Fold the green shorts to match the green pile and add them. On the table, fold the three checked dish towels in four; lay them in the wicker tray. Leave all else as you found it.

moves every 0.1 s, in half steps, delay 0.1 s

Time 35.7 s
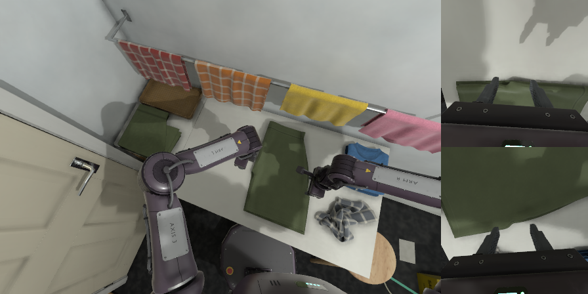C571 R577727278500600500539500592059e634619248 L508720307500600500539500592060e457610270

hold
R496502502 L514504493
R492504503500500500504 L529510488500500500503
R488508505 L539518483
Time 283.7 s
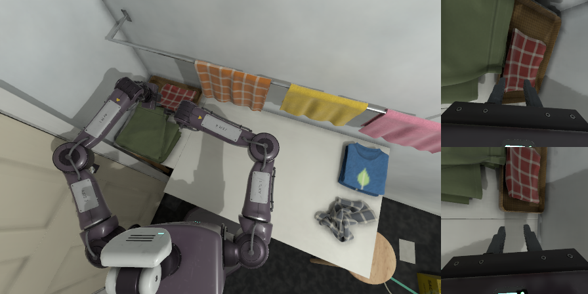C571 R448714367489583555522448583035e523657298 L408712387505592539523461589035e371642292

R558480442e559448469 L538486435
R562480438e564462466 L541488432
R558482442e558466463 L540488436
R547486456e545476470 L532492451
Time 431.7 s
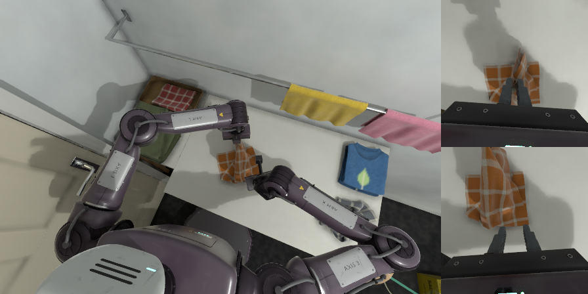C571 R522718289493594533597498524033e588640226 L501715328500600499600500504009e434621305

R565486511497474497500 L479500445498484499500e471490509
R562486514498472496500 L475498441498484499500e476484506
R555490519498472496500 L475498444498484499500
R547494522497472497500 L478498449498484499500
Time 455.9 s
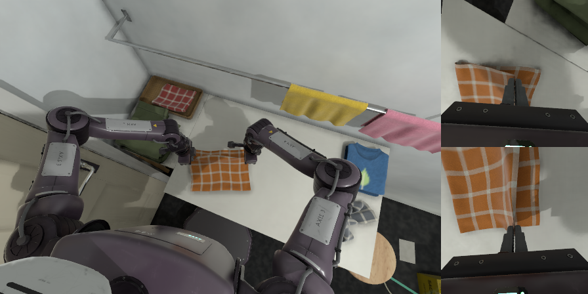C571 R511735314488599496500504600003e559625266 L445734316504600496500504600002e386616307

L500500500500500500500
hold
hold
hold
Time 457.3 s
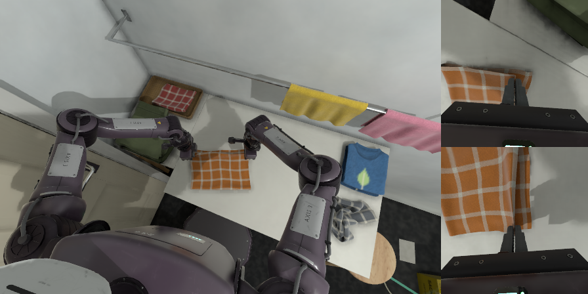C571 R512741321487599494500506600003e551629270 L445740323504600495500505600002e390620307

R501524530 L501526530500500500500
R501514517 L498514517
L499502504500500500500
hold
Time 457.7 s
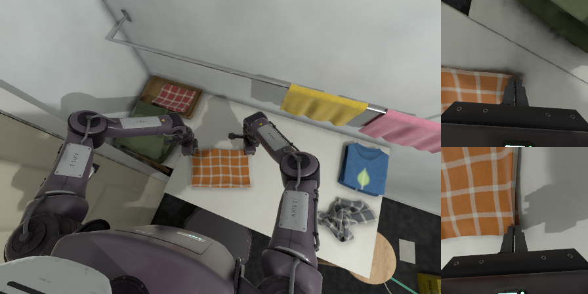C571 R512745327487599494500506600003e541632273 L445745329504600494500506600002e394623307

hold
hold
hold
R501498496498500499500
R500496494
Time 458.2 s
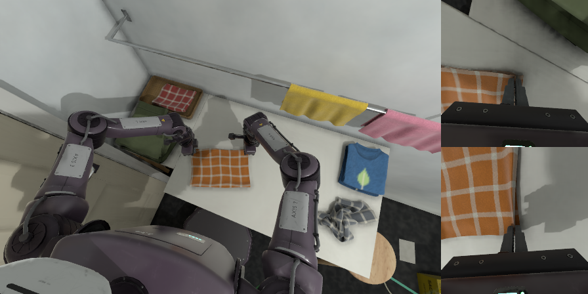C571 R512745326487599494500506600003e541632273 L445745328504600494500506600002e394623307

hold
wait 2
R501498496500500500511 L500498497500500500511
hold
hold
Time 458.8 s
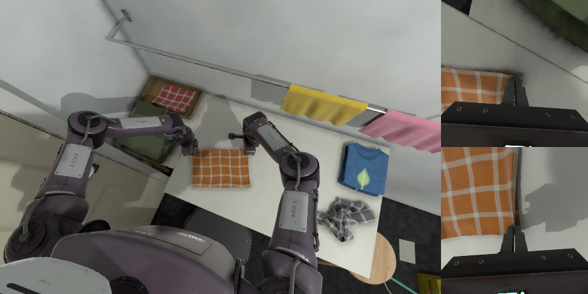C571 R512745326487599493500507600003e541632273 L445745328504600494500506600002e394623307

R500498497
hold
hold
R501498496500500500513 L500498497500500500513
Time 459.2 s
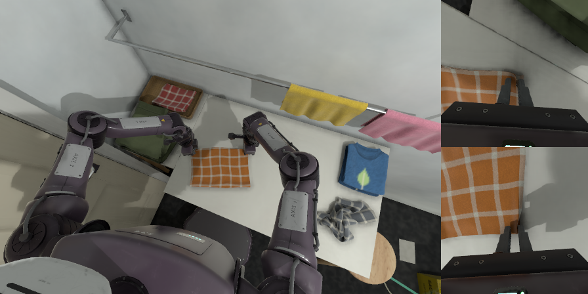C571 R512745326488599493500507600014e540632273 L445745328504600494500506600013e394623307

hold
hold
R500498497
R500494497502500501507 L500496500500500500508
R500490497 L500490500
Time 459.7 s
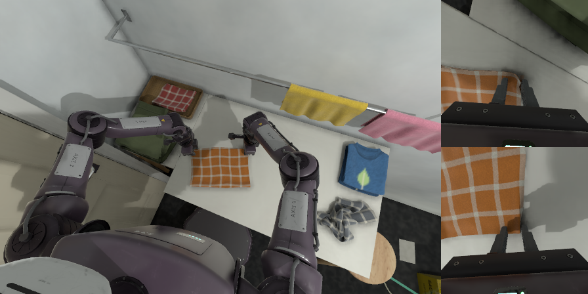C571 R512745326488599493500507600027e540632273 L445745328504600494500506600026e394623307

R502476501503500500500 L499476502502500501500
R500456506 L499456504503500500500e493472508
R500446506503504500500 L501448508503502500500
R499452502503512500500 L502454507503508500500
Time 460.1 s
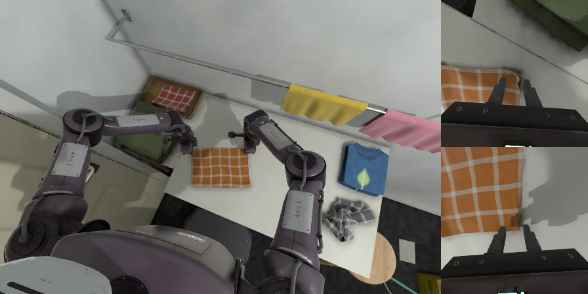C571 R512740327487599495500505600034e544629273 L445740329504600495500505600034e392619308

R501464493502520501500 L506462505503516503500
R502470483503528503500e536488486 L511468502503524503500
R505474473503534503500 L517474499503530503500
R507476464503534503500 L520476499503530503500
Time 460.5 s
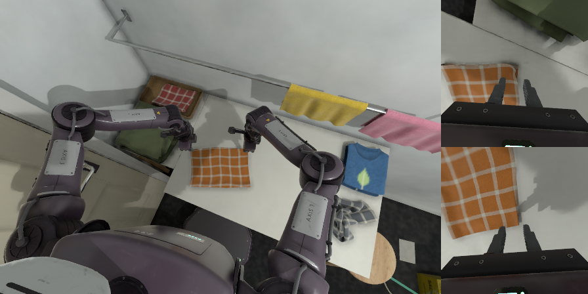C571 R512731327486599499515503599034e553625270 L446731331503600497512503599034e392613309

R507478456502534501500 L524478497502528501500
R507480450502534501500 L527478494503528500500
R506480447504534501500 L529480494504530501500
R506482444504536501500 L532482494503530503500
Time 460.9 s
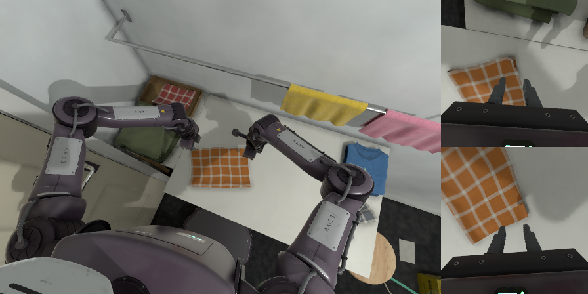C571 R514726318486599505540502591034e564625261 L451726331501600498534501594034e396610310

R508484446503536503500 L535482493503528503500
R506484447503534503500 L535484493503528503500e544486504
R502484449502534501500 L535486493504528501500
R501486453502534501500 L538486493503528500500
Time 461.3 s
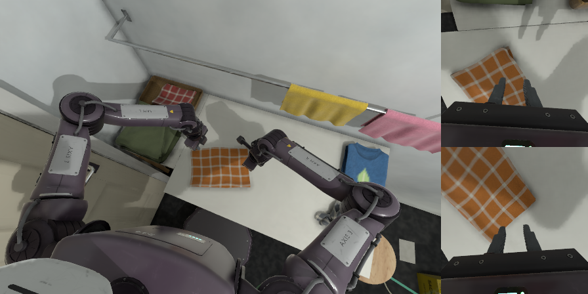C571 R515723306487598512564500577034e574625250 L459723329499600501554500584034e404607311

R499488459502532501500 L538486493502530501500
R498488466503530503500 L538486496503530503500
R497490470502528501500e512496484 L539488494504530501500
R495488472502526501500e506496490 L541488496504530501500
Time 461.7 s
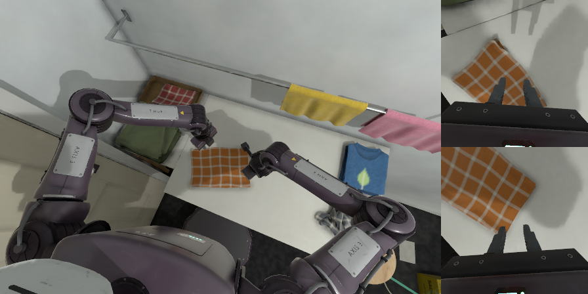C571 R515720297489598516581500559034e579625242 L468720329498600503572499570034e412604311

R494488473503526500500e506498490 L544488496503530503500
R494490473503526500500 L549490495503530503500
R494490476502524501500 L551488497504532501500
R496490478502524501500 L554488496503532500500
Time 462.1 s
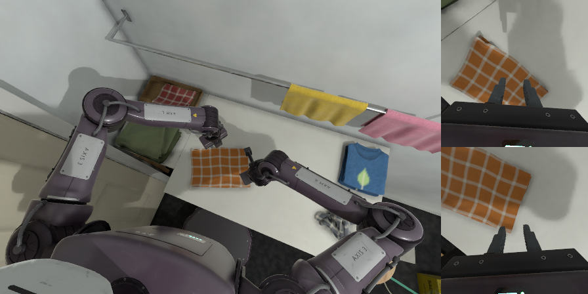C571 R515718291492598520591499541034e580625239 L478718328498600506586499551034e422603309

R494490476502524501500 L558490495503530500500
R493490478502524501500 L559492496504530501500
R493492481503524500500 L561492494504530501500e555512479
R493494481503524500500 L563492494504532501500e551526478
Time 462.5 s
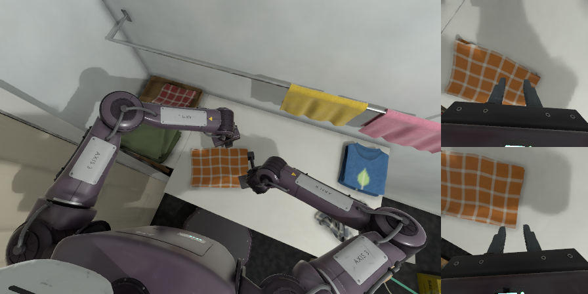C571 R514716287495597523597500523034e581626237 L491716327499600509596499529034e433602306

R492494482502524501500 L566492497503532503500e552534471
R492494485502526501500 L568494495503530503500e557538465
R493494486502520501500 L552496495503524500500e543528472
L521496497e522514487
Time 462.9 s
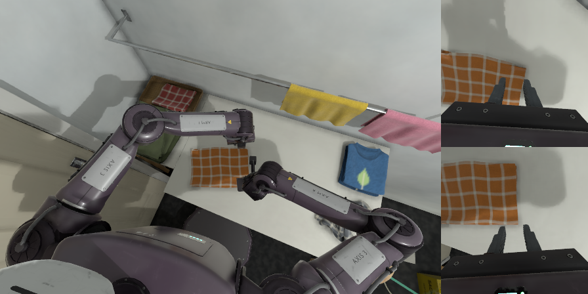C571 R513715283499597525600501504034e580627237 L507715327499599511600500505034e445609300

hold
hold
hold
hold
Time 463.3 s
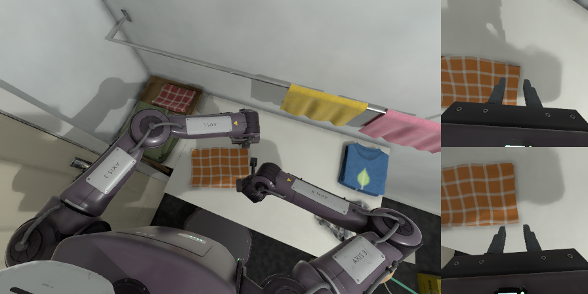C571 R513714282499597525600501500034e580627237 L510714326500599512600500500034e447610299

hold
R497500497 L497498497
R496500499
hold
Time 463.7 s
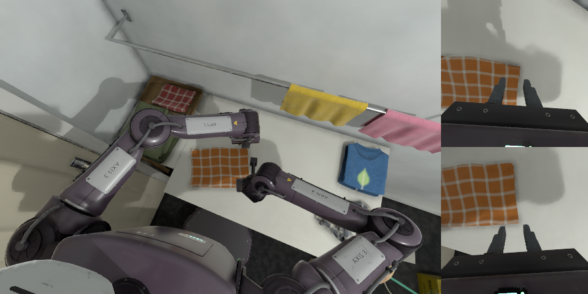C571 R513714282499597525600501500034e580627237 L510714326500599512600500500034e447610299

hold
hold
L497500497
R497508497e499508504 L497508497e507512495
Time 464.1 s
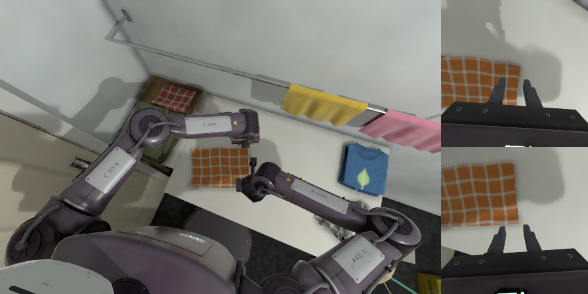C571 R512715283499597525600501500034e580628237 L510714327500599512600500500034e447610299

R497522497e498522506 L497520497e505526497
R498536499e497538503 L496534499e505542497
R498546499e497546500 L497546500e505550497
R498554499e498550499 L496554499e508556494
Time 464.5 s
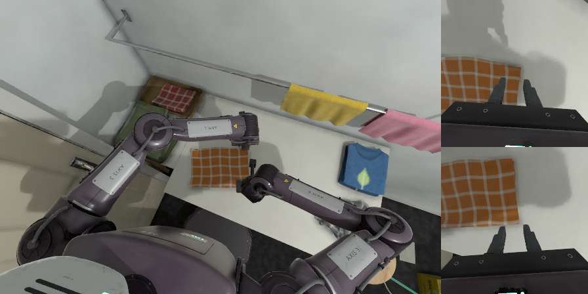C571 R512721282499597525600501500034e580632238 L510721327500599512600500500034e447615299

R498552499e497550500 L497552497e508556494
R497544497e499546502 L498544496e505550494
R497540497e499544502 L498540496e504548495
R498542499e499544502 L497542497e504548495
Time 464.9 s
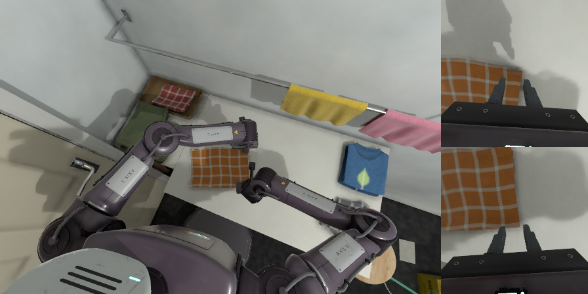C571 R512732282499597525600501500034e580643237 L510732326500599512600500500034e447626298

R498538499e499544502 L496538499e503544497
R498524499e499536504 L497524497e501534498
R498508499e497514503 L497508497
Re497502500
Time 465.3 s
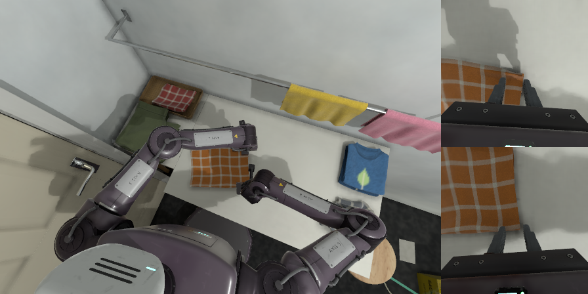C571 R512740282499597525600501500034e580652237 L510740326500599512600500500034e447634299

hold
hold
hold
hold
Le498522499
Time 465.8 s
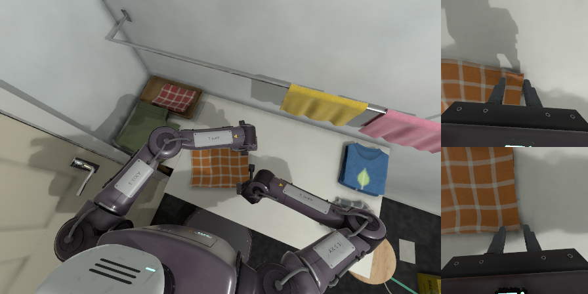C571 R512739282499597525600501500034e580652237 L510739326500599512600500500034e447634299

Le492540501
L496500499e489544498
Le491544495
Le495540493
